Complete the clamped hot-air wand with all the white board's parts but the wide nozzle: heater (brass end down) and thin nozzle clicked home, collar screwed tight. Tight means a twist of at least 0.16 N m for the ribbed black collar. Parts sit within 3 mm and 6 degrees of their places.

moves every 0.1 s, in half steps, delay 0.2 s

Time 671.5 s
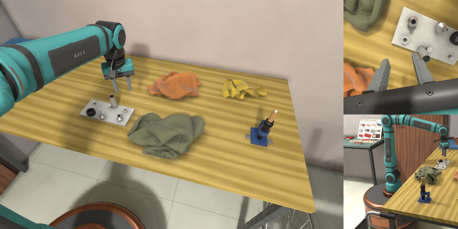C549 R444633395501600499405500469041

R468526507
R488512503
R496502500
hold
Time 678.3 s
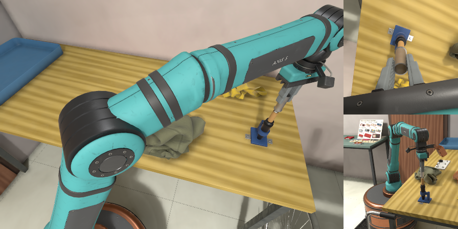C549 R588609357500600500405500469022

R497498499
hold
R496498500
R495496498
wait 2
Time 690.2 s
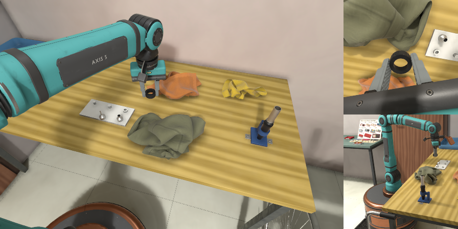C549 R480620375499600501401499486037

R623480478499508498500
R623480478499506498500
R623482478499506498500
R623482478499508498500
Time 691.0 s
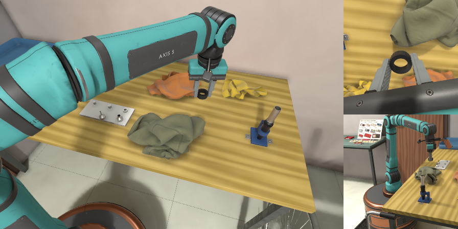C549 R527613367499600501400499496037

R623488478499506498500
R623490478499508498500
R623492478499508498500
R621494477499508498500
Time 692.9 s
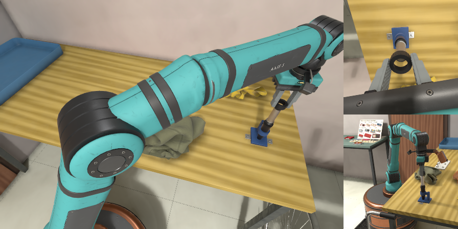C549 R588614357499600500400499508037

hold
R497506497499502498500
R496516495
R497522497
R499522498
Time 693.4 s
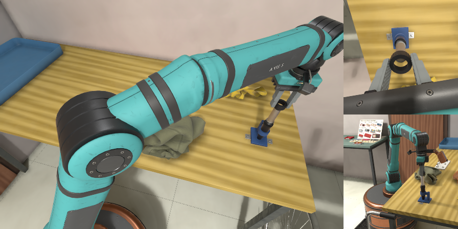C549 R588616357500600500400500509037

R499518498
R499516498
R497522499
R497532499
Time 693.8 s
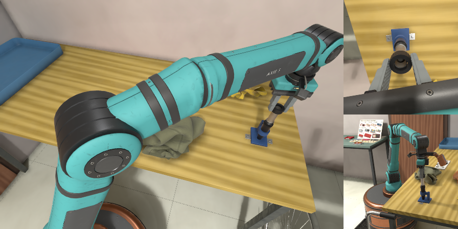C549 R588620357500600500400500509037

R497544499
R499546498
R499544498
R499534498
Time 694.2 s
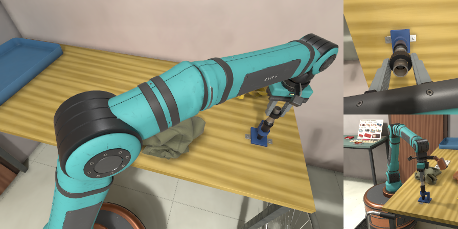C549 R588626357500600500400500509037

R497522497
R497512497
R497506499
R499506498
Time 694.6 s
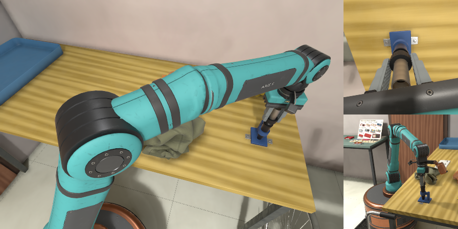C549 R588633357500600500400500509037

hold
hold
R497500499500546500500
R497500499500594500500
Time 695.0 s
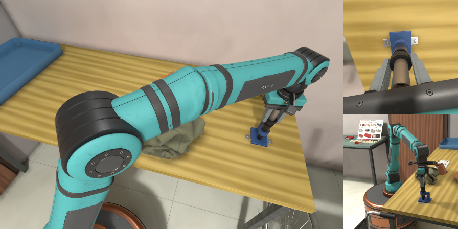C549 R588634357500600500400500509037

R497500499502624499500
R497500499501628497500
R497500499499628498500
R497500499500630500500
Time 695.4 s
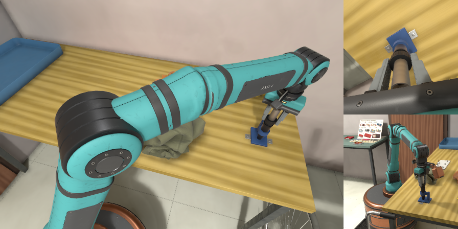C549 R588634357500600500421500562037

R497500499500630500500
R499500498500630500500
R499500498500630500500
R499500498500630500500
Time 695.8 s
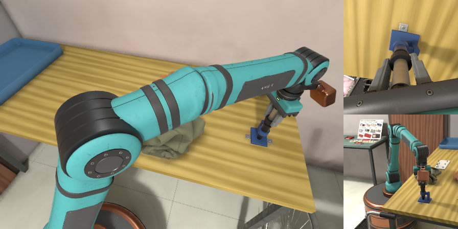C549 R588634357500600500504500600037

R497500499500630500500
R497500499500628500500
R497500497500628500500
R497500497500630500500
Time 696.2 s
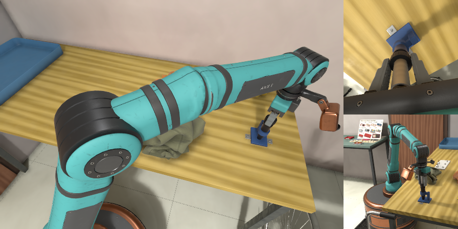C549 R588634357500600500577500564037

R497498497500630500500
R497498497500622500500
R497498497500582500500
R497498497500540500500
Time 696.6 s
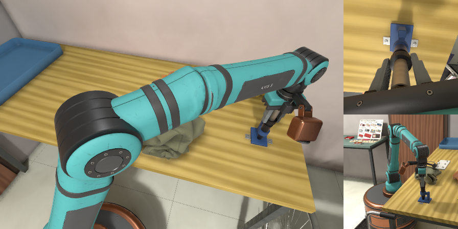C549 R588634357500600500600500497037

hold
hold
hold
R497498497500500500510
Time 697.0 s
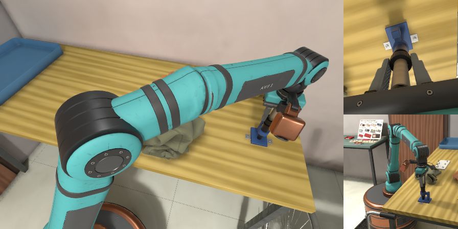C549 R588634357500600500595500470037

R497498497500500500508
hold
hold
R499498498500476500500
R499498498500434500500
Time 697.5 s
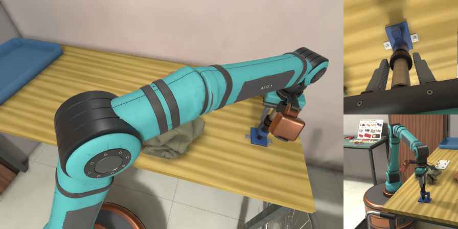C549 R588634357500600500595500470045

R499496498500396500500
R497496499500380500500
R497496499500376500500
R497496499500376500500
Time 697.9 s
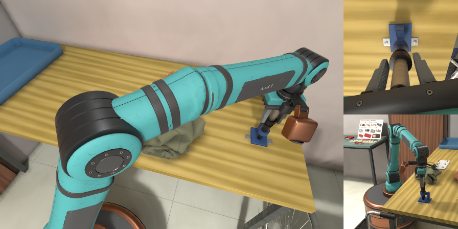C549 R588635357500600500600500505045

R497496499501376497500
R497496499501376497500
R497496497502378499500
R498498496500378500500
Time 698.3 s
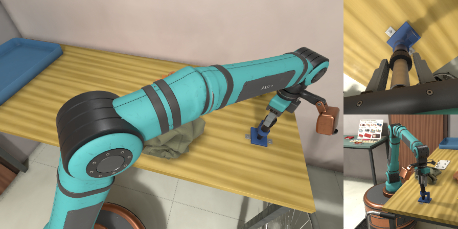C549 R588635357500600500565500576045

R499498498500378500500
R499496498500376500500
R497496499500376500500
R497496499502376499500
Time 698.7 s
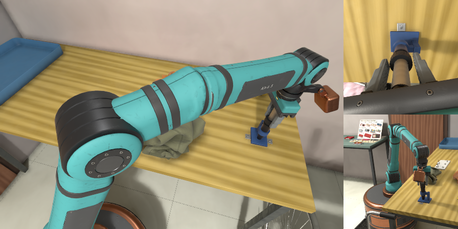C549 R588635357500600500491500600045

R497496499502378499500
R498496496500378500500
R498498496500378500500
R499498498500376500500
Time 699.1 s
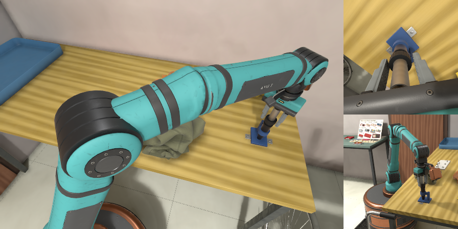C549 R588634357500600500422500562045

R497496499500376500500
R497496499500376500500
R497496499500378500500
R499498498501378502500
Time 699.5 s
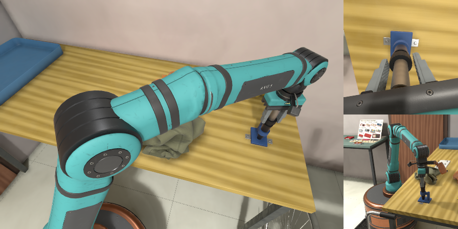C549 R588635357501600500401501486045

R499498498498378501500
R499498498498376501500
R497496499498376501500
R497496499500378500500
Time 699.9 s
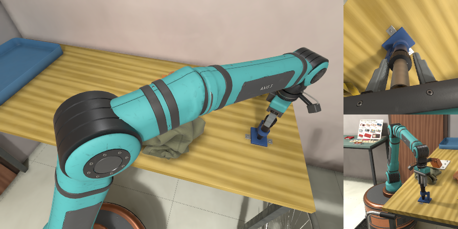C549 R588635357501600500449500414045

R497496499500402500500
R497496499500444500500
hold
hold
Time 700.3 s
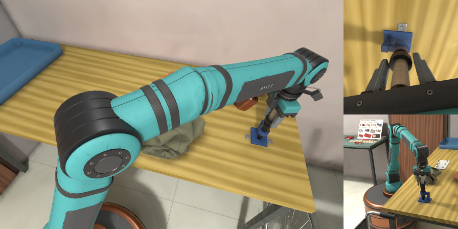C549 R588634357500600500519500402045

hold
R499496498500500500485
hold
hold
